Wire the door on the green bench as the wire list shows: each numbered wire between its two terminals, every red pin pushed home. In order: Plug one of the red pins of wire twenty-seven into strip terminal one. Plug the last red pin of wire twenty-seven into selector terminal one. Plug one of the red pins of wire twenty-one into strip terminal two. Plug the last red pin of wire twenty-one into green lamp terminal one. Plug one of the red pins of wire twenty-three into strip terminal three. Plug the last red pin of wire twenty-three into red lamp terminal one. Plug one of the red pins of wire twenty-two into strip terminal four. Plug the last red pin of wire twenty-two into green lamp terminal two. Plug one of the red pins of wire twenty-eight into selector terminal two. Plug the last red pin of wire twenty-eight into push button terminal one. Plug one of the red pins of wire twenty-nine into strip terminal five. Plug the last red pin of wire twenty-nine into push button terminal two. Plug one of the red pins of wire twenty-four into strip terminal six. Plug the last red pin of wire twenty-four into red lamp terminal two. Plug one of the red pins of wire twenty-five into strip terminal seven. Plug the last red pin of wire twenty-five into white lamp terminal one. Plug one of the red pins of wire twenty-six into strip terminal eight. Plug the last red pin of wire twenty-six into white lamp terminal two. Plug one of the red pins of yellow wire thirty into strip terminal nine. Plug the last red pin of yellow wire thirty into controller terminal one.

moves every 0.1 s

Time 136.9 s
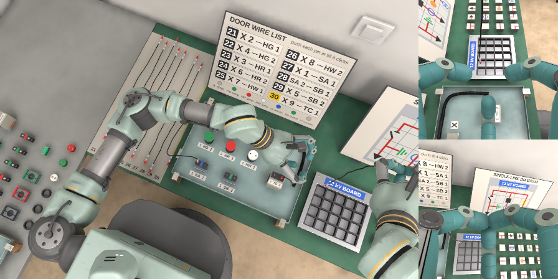C574 R592662276546555569575518436003t500493632i508503631m490506632e598670189 L561721289575557467492459409040t500528633i524486633m476486632e452711324

hold
hold
hold
hold
hold
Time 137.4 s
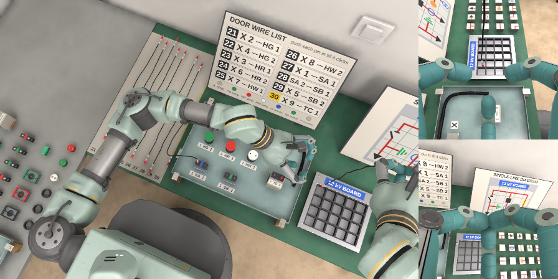C574 R592662276546555569575518436003t500493632i508503631m490506632e598670189 L561721289575557467492459409040t500528633i524486633m476486632e452711324

hold
hold
hold
hold
hold
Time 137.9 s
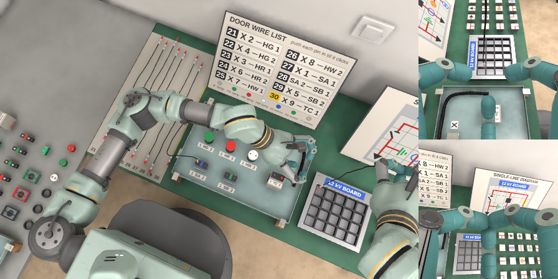C574 R592662276546555569575518436003t500493632i508503631m490506632e598670189 L561721289575557467492459409040t500528633i524486633m476486632e452711324

hold
hold
hold
hold
hold
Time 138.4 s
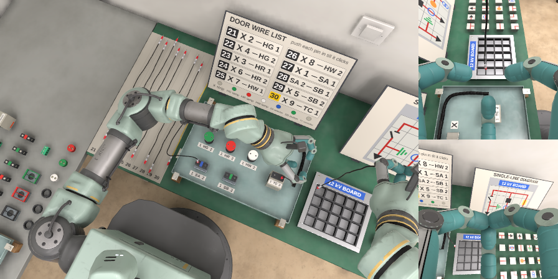C574 R592662276546555569575518436003t500493632i508503631m490506632e598670189 L561721289575557467492459409040t500528633i524486633m476486632e452711324

hold
hold
Ri497499499
hold
hold
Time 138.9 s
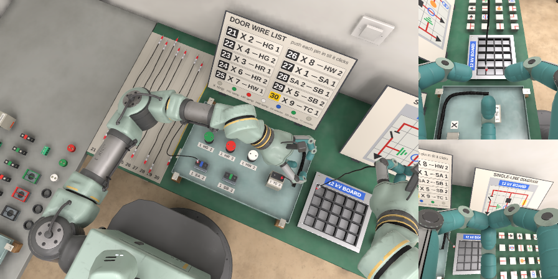C574 R592662276546555569575518436003t500493632i508503632m490506632e598670189 L561721289575557467492459409040t500528633i524486633m476486632e452711324

hold
hold
hold
hold
hold
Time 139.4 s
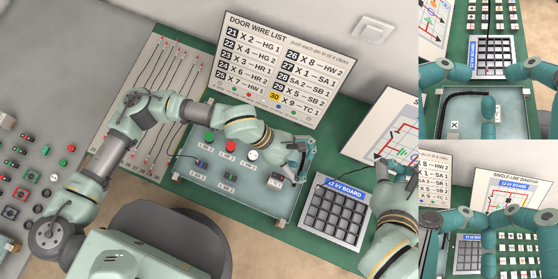C574 R592662276546555569575518436003t500493632i508503632m490506632e598670189 L561721289575557467492459409040t500528633i524486633m476486632e452711324

hold
hold
hold
hold
hold
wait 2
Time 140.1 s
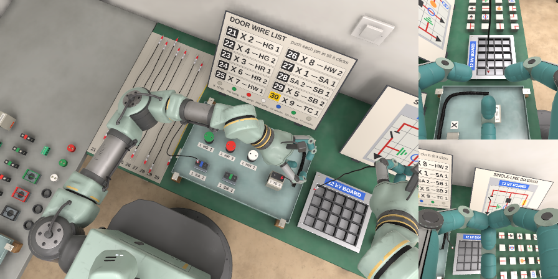C574 R592662276546555569575518436003t500493632i508503632m490506632e598670189 L561721289575557467492459409040t500528633i524486633m476486632e452711324

L508503495t500495500i496502500m504502500
L518509491
L529515486t500499499i499501499m501500499
L533516484t500498498i496502497m503502498
L533515484t500501500i499501500m501501500
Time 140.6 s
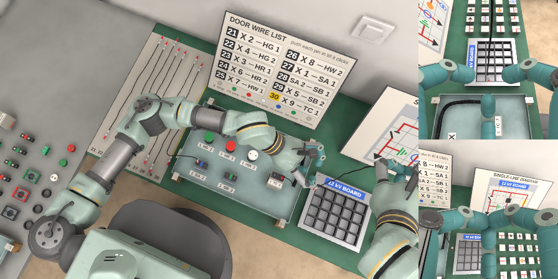C574 R592662276546555569575517436003t500493632i508503632m490506632e598670189 L570726285575557467492459409033t500525632i521488632m479488631e460712320

L529513486t500499499i496502499m504502499
L523508489t500496501i497502501m503502501
L519504491m503502501
L516500491t500496501
L515499491t500500499i498501499m502501499e518501485
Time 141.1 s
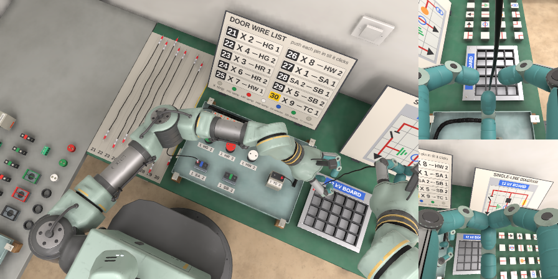C574 R592662276546555569575518436003t500493632i508503632m490506632e598670189 L581730280575557467492459409024t500520633i517490632m483490632e469713313

L514498492t500498499i495503498m505502498
L513499493t500500499i499500500m501500500
L508499495t500498499i498501499m503502499
Lt500500501i502499501m498499501
Li502499501m498499501
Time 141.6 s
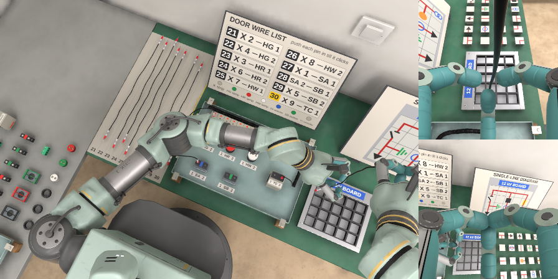C574 R592662276546555569575518436003t500493632i508503632m490506632e598670189 L586730278575557467492459409019t500519631i515492631m486492631e474713308

Lt500497501i498501501m502501501
Lt500495500i497502501m503502501
Lt500495500m504502500
Lt500496500i496502500m504503500
Lt500496500i496502500m504503500
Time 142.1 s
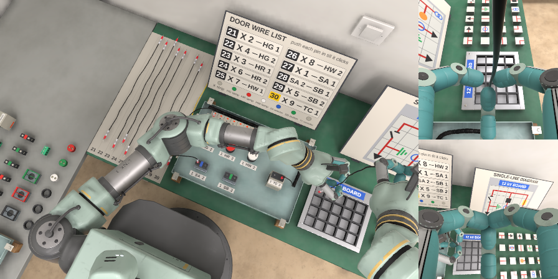C574 R592662276546555569575518436003t500493632i508503632m490506632e598670189 L586730278575557467492459409012t500514632i512493633m488493632e474713308

Ri497499498m504497497 Lt500496500i496502500m504503500
Lt500496500i496502500m504502500
Lt500496500i496502500m505502500
Lt500496500i496503500m505502500
Lt500495500i495503500m505503500
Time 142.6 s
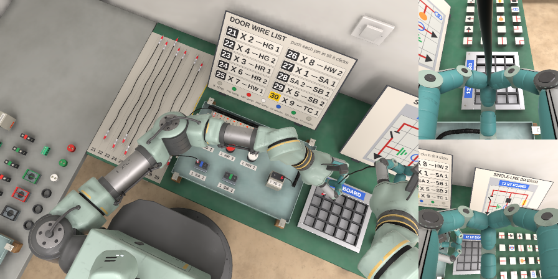C574 R592662276546555569575518436003t500493632i508503632m490506632e598670189 L586730278575557467492459409000t500508633i507495634m494496634e474713308

Lt500494500i495503499m505503499
Lt500498499i498502498m502502498
Lt500495497i494504495m506504495
Lt500494496i492505494m508505494
Lt500494496m508505494
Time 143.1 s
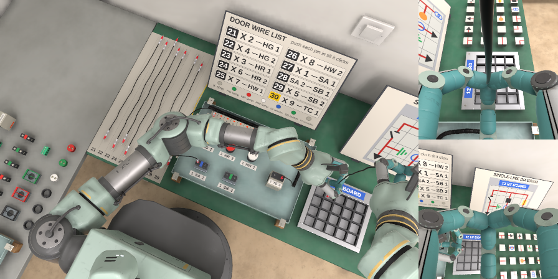C574 R592662276546555569575518436003t500493632i508503632m490506632e598670189 L586730278575557467492459409000t500506634i506496634m495497635e474713308

hold
hold
hold
hold
R505501497498500503500 L491490503498498501500
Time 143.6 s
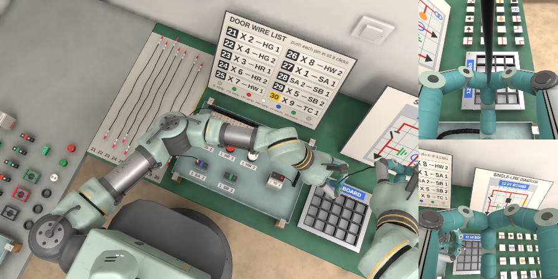C574 R592662276546555569575518436003t500493632i508503632m490506632e598670189 L586730278575557467492459409000t500506634i506496634m495497635e474713308

R512504495497501506500 L483482506495496502500
R516508494496502510500 L476475509492494503500
R515511496496503511500 L474474510491493504500
R511513498496503511500 L473473510490493504500
R507515499495503511500 L473472510490494504500
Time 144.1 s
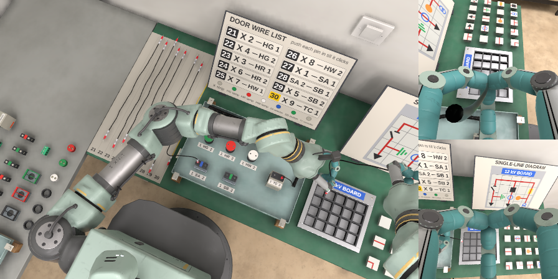C574 R598666274540565565570524433003t500493632i508503632m490506632e598673188 L578721282575557467501449414000t500506634i506496634m495497635e468709315

R502516501495503511500 L473473510490494503500
R498516503495503511500 L473473510491494503500
R494516505496503511500 L473473510491493504500
R491516506496502511500 L473473510491493504500
R487516508496502512500 L473473510490493504500
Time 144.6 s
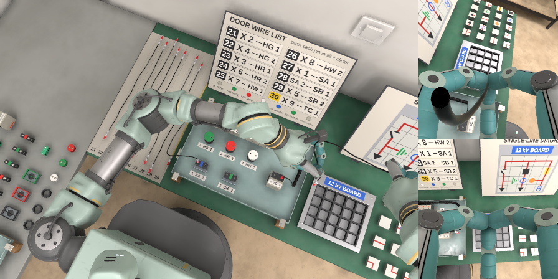C574 R598675276530575558563530428003t500493632i508503632m490506632e599674190 L566710287576557467513437423000t500506634i506496634m495497635e459704321

R484516509495502511500 L472474510490494504500
R480515511495503511500 L472474510490494504500e483493509
R477514512495503511500 L471475511491493504500e482493509
R474512513496503512500 L471476511490493504500
R472512514496502512500 L471476511490493504500
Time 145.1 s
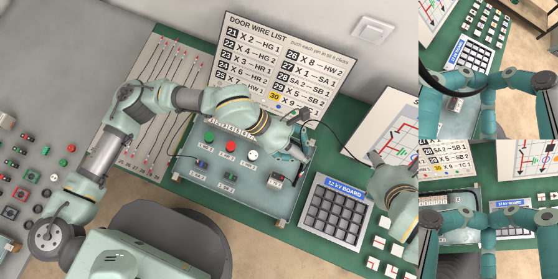C574 R591682280520583552555535424003t500493632i508503632m490506632e599674197 L556700291576556466523429434000t500506634i506496634m495497635e450701326

R470511515496502511500 L470477511490494504500
R469511516495502511500 L470478512491494503500
R467511517495503511500 L469480512491494503500
R466510517496503512500 L468480512491493504500
R465511518496503512500 L468481512491493504500
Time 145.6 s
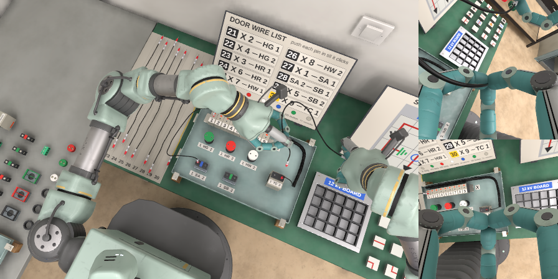C574 R576688288505589545544538419003t500493632i508503632m490506632e598673208 L542690297576555466535421450000t500506634i506496634m495497635e440697329

R464510518496502512500 L468482512491493504500
R463510518495502511500 L468483512490494504500
R463510518496502511500e494502530 L467483512490494504500
R462510519496503511500 L467483513490493504500
R462510519496503512500 L467483513491493503500e478498504
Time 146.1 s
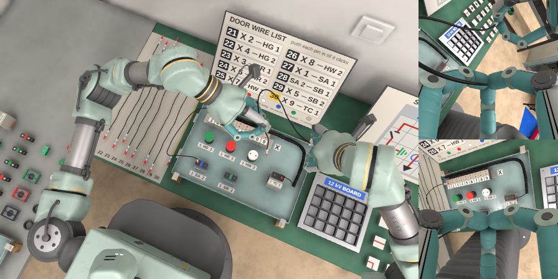C574 R560693296491592539534539415003t500493632i508503632m490506632e596674221 L528683303576555466544417466000t500506634i506496634m495497635e429694332

R461511519496502512500 L467483512491493503500
R461511519495502512500 L467483512491494503500
R460512520496502511500i498498498m503497498 L467483513491494504500
R458511520496503511500 L467483513491494504500
R456512521496503511500i496500498m504496497 L467483513491493504500
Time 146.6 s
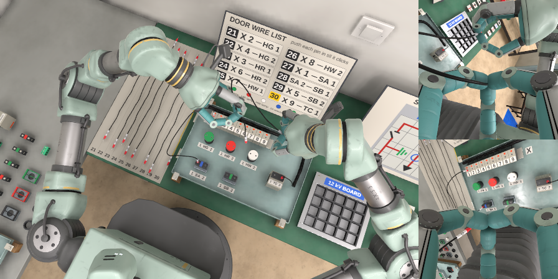C574 R542699305476591533523538411003t500492632i509503631m490506632e592678235 L514676309577554466551416483000t500506634i506496634m495497635e418692333

R455512521495503512500 L467483512491493504500
R453513522495502512500 L467483512491493504500
R452512523496502512500m504498497 L468483512490494504500
R449512525496502511500 L468483512490494504500
R447511525496503511500 L468483512490494504500
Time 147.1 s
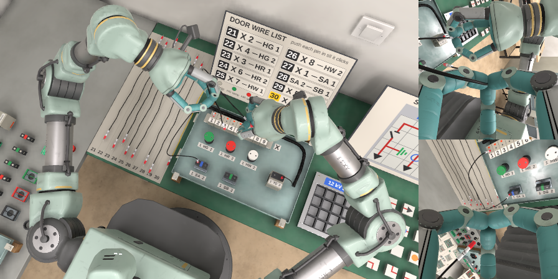C574 R521705315461588527513535407003t500492632i508503631m490506632e584685252 L500669315577554466557418501000t500506634i506496634m495497635e408689333

R444511526496503511500 L468483512491493503500
R443509527496503512500 L468484512491493503500
R445507526497502511500e465521537 L471484510492494503500
R452504522497502509500 L475486509493495503500
R469502513498502506500 L485491505
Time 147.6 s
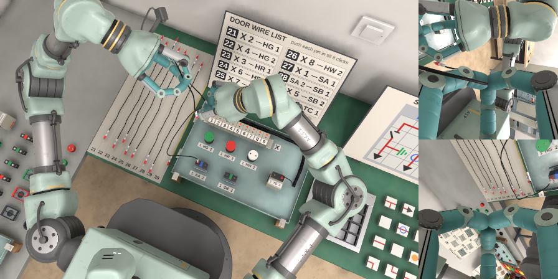C574 R496709327448582523505530405003t500493632i508503631m489506632e570693268 L486662321578553466560422517000t500506634i506496634m495497635e398685332

R486500505
hold
L502498497500500501500
hold
hold
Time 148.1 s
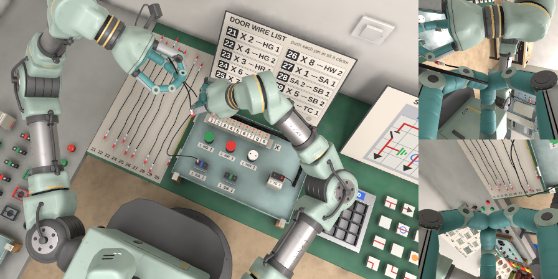C574 R493709329446581523502529404003t500493632i508503631m489506632e567694270 L485661322578553466561423519000t500506634i506496634m495497635e397684331

hold
hold
L501499498
R501499498
L502500497
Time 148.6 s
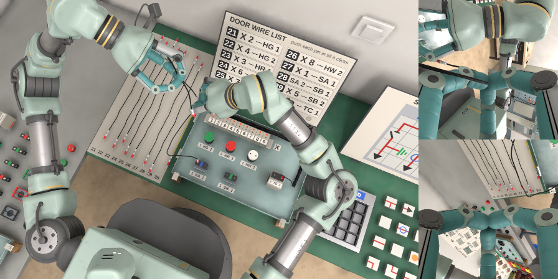C574 R493709329446581523503529404003t500493632i508503631m489506632e567694270 L484661322578553466561423519000t500506634i506496634m495497635e397684331

hold
L501499498
hold
hold
hold
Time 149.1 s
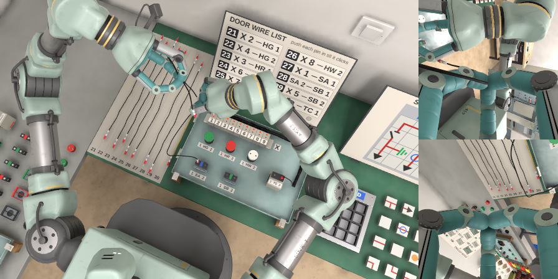C574 R493709329446581523503529404003t500493632i508503631m489506632e567694270 L485661322578553466561423519000t500506634i506496634m495497635e397684331

Ri497500498m504498498
Rt500497499i501502499m500500499
Rt500490501i507506501m495503500
Rt500486502i510508501m492505501
Rt500489501i509506502m492505501
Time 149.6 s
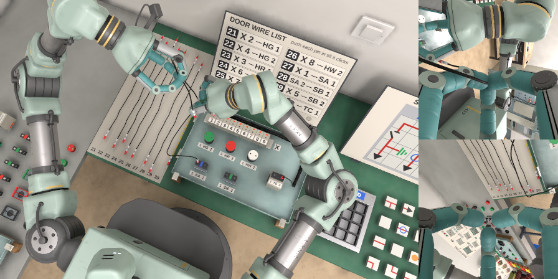C574 R493709329446581523503529404016t500484633i513508632m486508632e567694270 L485661322578553466561423519000t500506634i506496634m495497635e397684331

Rm495503501
hold
hold
R499500499t500496500i504502500m496502500
R494504501t500492500i507504500m493504500
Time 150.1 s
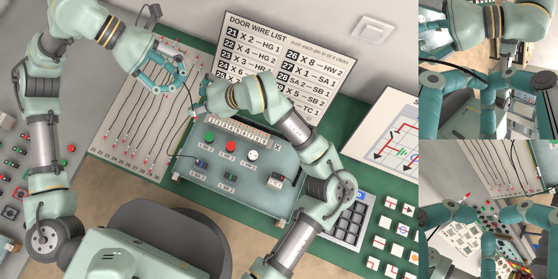C574 R493709329446581523503529404029t500477633i519511633m480511633e567694270 L485661322578553466561423519000t500506634i506496634m495497635e397684331

R488509504
R485512505
R486512505
R491507502
R496502500
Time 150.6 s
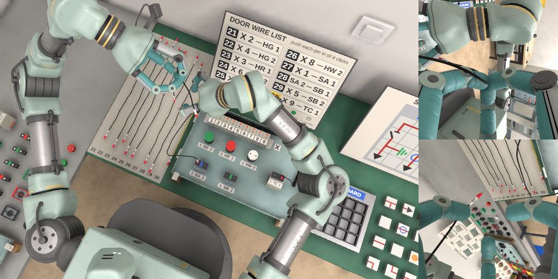C574 R487714332446581523503529404043t500470633i525515633m474515633e564697273 L485661322578553466561423519000t500506634i506496634m495497635e397684331

hold
hold
hold
hold
R501498498
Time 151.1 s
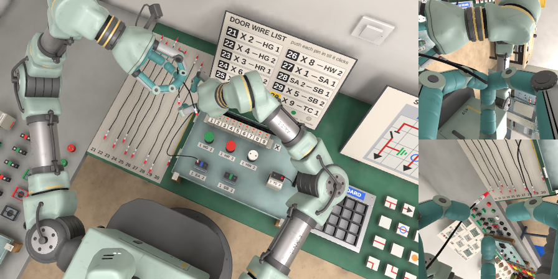C574 R487714332446581523503529404044t500470633i525515633m474515633e564697273 L485661322578553466561423519000t500506634i506496634m495497635e397684331

hold
hold
R501499498
hold
hold
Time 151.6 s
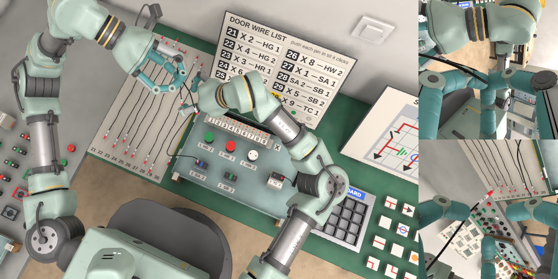C574 R487714332446581523503529404044t500470633i525515633m474515633e564697273 L485661322578553466561423519000t500506634i506496634m495497635e397684331

hold
hold
hold
hold
hold
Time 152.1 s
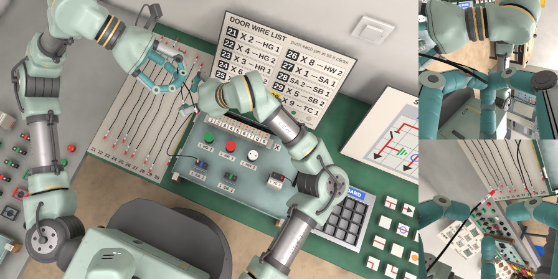C574 R487714332446581523503529404044t500470633i525515633m474515633e564697273 L485661322578553466561423519000t500506634i506496634m495497635e397684331

hold
hold
hold
hold
hold
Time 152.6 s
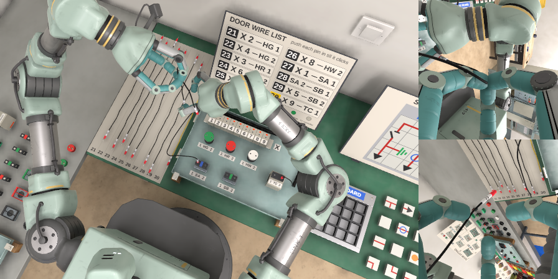C574 R487714332446581523503529404044t500470633i525515633m474515633e564697273 L485661322578553466561423519000t500506634i506496634m495497635e397684331

hold
hold
R495509502498500500500t500503500i496498500m504498500
R490519505496500500500
R485525508495500500500t500502500i499499500m501500500
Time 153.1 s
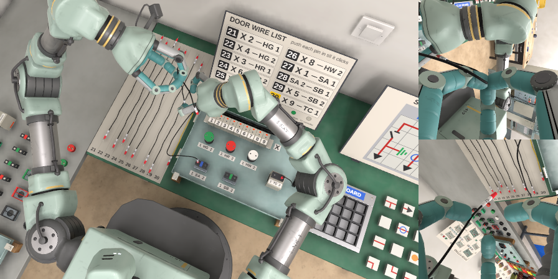C574 R486717332446581522503527404038t500472633i523514633m477514633e562698274 L485661322578553466561423519000t500506634i506496634m495497635e397684331

R484523508496500500500t500506497i493496496m506496496
R484519506t500503500i499499500m501499500
R485516504499500499500t500504498i493496496m507496497
R490509502t500499502i502501502m499501502
R495503500500500500500t500499501
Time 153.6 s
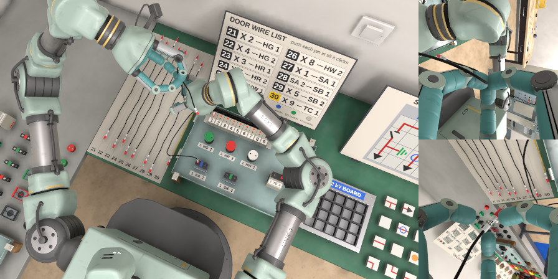C574 R479726336447583518503523403027t500477631i518510631m481511631e556702278 L485661322578553466561423519000t500506634i506496634m495497635e397684331

Ri504502502
R501499498
hold
Rt500501500i499500500
R503498498t500505498i494497497m506496497
